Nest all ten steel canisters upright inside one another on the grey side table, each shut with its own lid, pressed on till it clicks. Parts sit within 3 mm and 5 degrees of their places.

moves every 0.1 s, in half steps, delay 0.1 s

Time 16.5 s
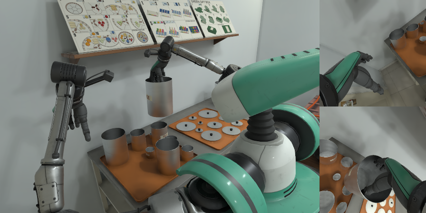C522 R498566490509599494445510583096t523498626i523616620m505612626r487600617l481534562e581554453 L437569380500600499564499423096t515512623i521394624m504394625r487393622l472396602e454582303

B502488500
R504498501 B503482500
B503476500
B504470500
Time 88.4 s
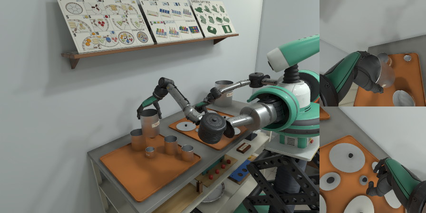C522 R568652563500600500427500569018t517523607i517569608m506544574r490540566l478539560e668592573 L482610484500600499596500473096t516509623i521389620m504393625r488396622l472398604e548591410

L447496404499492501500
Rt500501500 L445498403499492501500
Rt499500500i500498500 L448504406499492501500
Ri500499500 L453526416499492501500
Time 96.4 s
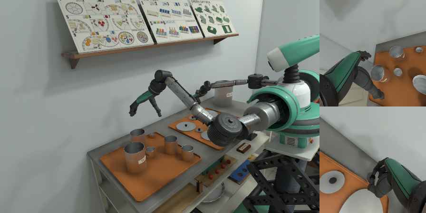C522 R566652611500600500432500573004t518533606i519559608m506545563r490543556l478542551e665594571 L481594460500600499595500469096t515521618i521386619m504385620r488385617l472388597e554585396

L497502494501500499500 B499518500
B498524500
B497530500
B497534500
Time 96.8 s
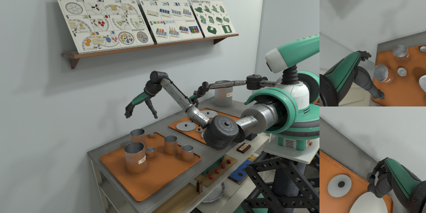C522 R561652606500600500432500573004t518533606i518559608m506544565r490543557l479541552e659594566 L475594455500600500595500469096t515521618i521386619m504385620r488385617l472388597e549585391

B497538500
B496542500
B496546500
B496549500
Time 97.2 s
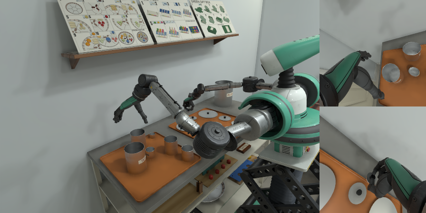C522 R549652594500600500432500573004t518533606i518559608m506544565r490543557l479541552e648594554 L464594443500600500595500469096t515521618i521386619m504385620r488385617l472388597e537585379

B496551500
B495553500
B495555501
B495556501
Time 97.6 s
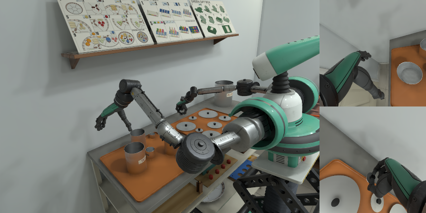C522 R533652578500600500432500573004t518533606i518559608m506544565r490543557l479541552e632594538 L448594427500600500595500469096t515521618i521386619m504385620r488385617l472388597e521585363

B495556500
B495555500
B496555500
B496553500
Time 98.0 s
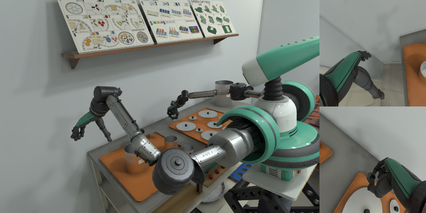C522 R515652560500600500432500573004t518533606i518559608m506544565r490543557l479541552e615594521 L430594409500600500595500469096t515521618i521386619m504385620r488385617l472388597e504585346

B495551500
B495549500
B496546500
L501498501 B497542500
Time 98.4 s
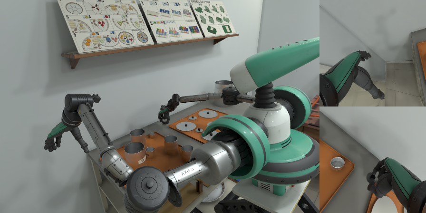C522 R500652544500600500432500573004t518533606i518559608m506544565r490543557l479541552e599594505 L414594393500600500595500469096t515521618i521386619m504385620r488385617l472388597e488585329

B497538500
B497534500
B497530500
B498525500
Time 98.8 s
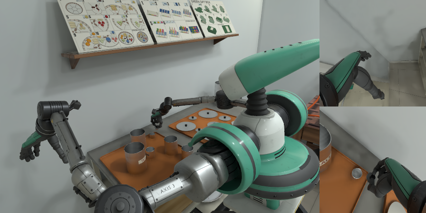C522 R487652532500600500432500573004t518533606i518559608m506544565r490543557l479541552e586594493 L402594381500600500595500469096t515521618i521386619m504385620r488385617l472388597e476585318

B498519500
B499513500
B500508500
hold
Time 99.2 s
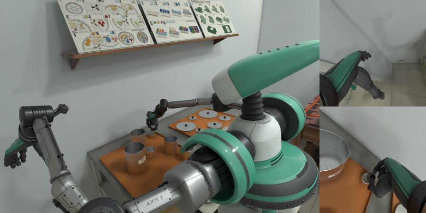C522 R481652526500600500432500573004t518533606i518559608m506544565r490543557l479541552e580594486 L396594374500600500595500469096t515521618i521386619m504385620r488385617l472388597e470585311

hold
hold
hold
hold
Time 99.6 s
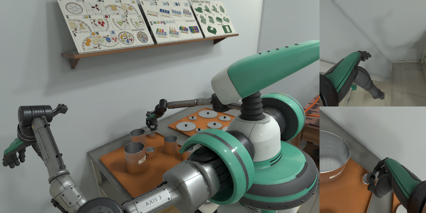C522 R481652526500600500432500573004t518533606i518559608m506544565r490543557l479541552e580594486 L396594375500600500595500469096t515521618i521386619m504385620r488385617l472388597e469585311

hold
hold
hold
R500510503
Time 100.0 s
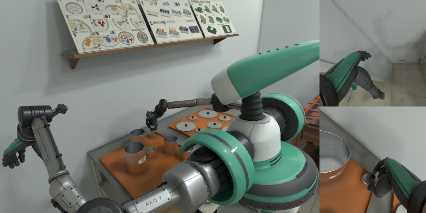C522 R481652525500600500432500573004t518533606i518559608m506544565r490543557l479541552e580594486 L395594374500600500595500469096t515521618i521386619m504385620r488385617l472388597e469585311

R499520504
R499516504
hold
hold
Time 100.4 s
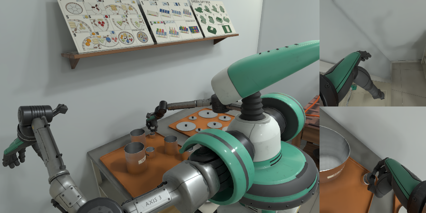C522 R480655526500600500432500573004t518533606i518559608m506544565r490543557l479541552e579595485 L395594374500600500595500469096t515521618i521386619m504385620r488385617l472388597e469585311

hold
R500504497t499504498i501493496r500500501l500500501
R498510496t500506497i502490495m500501499
R500518497r500500499l500500499
R500522500t501508497i502490495m500501498
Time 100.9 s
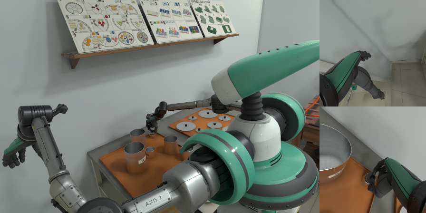C522 R480657526500600500432500573004t517533606i519559608m506545565r490542558l478541553e579596485 L396594374500600500595500469096t515521618i521386619m504385620r488385617l472388597e469585311

R500520500r500501498
R500516500
R501522501t501510496i501489494l500501500
R501526501t501512495i501487493
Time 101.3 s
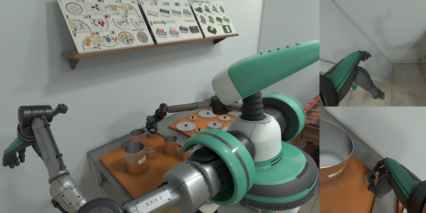C522 R480659526499600500432499573004t517533606i520558608m506545563r490543556l478541551e578597484 L396594374500600500595500469096t515521618i521386619m504385620r488385617l472388597e469585311

R501524501t502513494i502486492
Rt502515493i503484491
R503524503t503517492i504482490
Rt503518490
R503522503500502497500
R503510503
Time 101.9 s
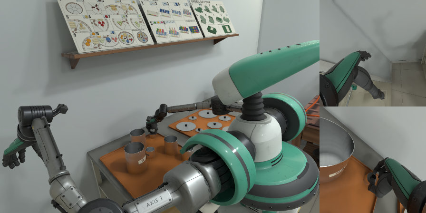C522 R480660526499600501432499573004t517533606i518559607m506545563r490543556l478542551e578598484 L396594374500600500595500469096t515521618i521386619m504385620r488385617l472388597e469585311

R504494501
R506472497
R508448486500502500500i504481488
R517438458
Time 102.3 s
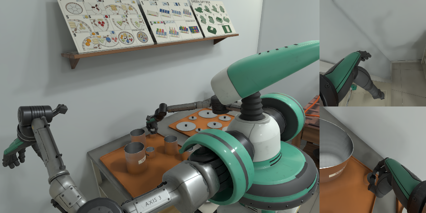C522 R480657526500600500432500574004t517533606i518559609m506545563r490543556l478542551e579596485 L395594375500600500595500469096t515521618i521386619m504385620r488385617l472388597e469585311

R527446432500504500500
R532460418499506499500
R532472412499506499500
R526478410499504499500
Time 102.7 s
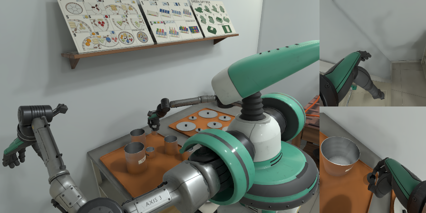C522 R485646513499600501435499576004t517533606i519559609m506545563r490543556l478542551e587590490 L396594374500600500595500469096t515521618i521386619m504385620r488385617l472388597e469585311

R516478406499504499500
R499478404497504497500
R482480404499504499500
R465484408500504497500
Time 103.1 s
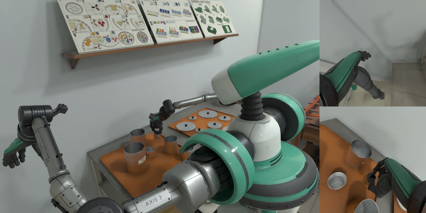C522 R489641493499600500437499578003t517533606i519559609m506545563r490543556l478542551e589587490 L396594374500600500595500469096t515521618i521386619m504385620r488385617l472388597e469585311

R459492418500504497500
R467510442499504499500
R479524467
R491520486
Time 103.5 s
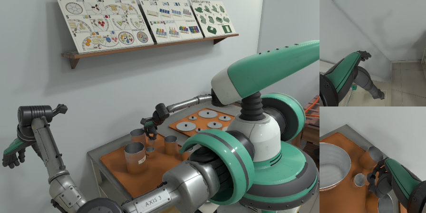C522 R481640476500600500440500580003t517533606i519559609m506545563r490543556l478542551e577586485 L395594374500600500595500469096t515521618i521386619m504385620r488385617l472388597e469585311

hold
hold
hold
R496510499
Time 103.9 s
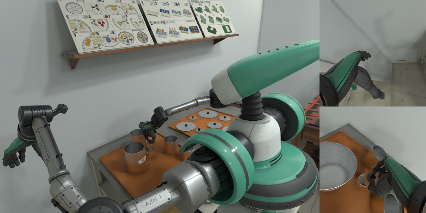C522 R480643474500600500440500580003t517533606i519559609m506545563r490543556l478542551e575587484 L396594375500600500595500469096t515521618i521386619m504385620r488385617l472388597e469585311

R493522499
R496530499
R500532500500500503500
R503536500500500506500
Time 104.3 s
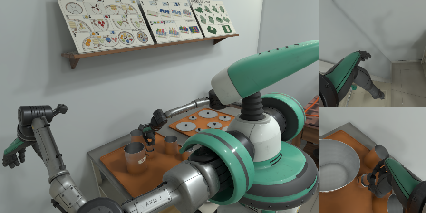C522 R479647474500600500440500580003t517533606i519559609m506545563r490543556l478542551e574589483 L395594374500600500595500469096t515521618i521386619m504385620r488385617l472388597e469585311

R506538500500500508500
R504532498500500508500
R503524500
R501512501
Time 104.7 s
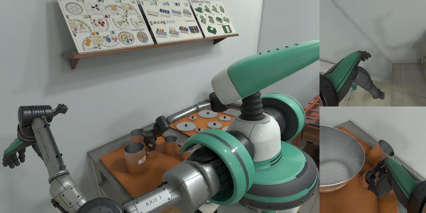C522 R479655474495600500440497580003t517533606i519559609m506545563r490543556l478542551e576593484 L396594374500600500595500469096t515521618i521386619m504385620r488385617l472388597e469585311

R500504500501502501500
R501500499
R501500499500500500500
hold
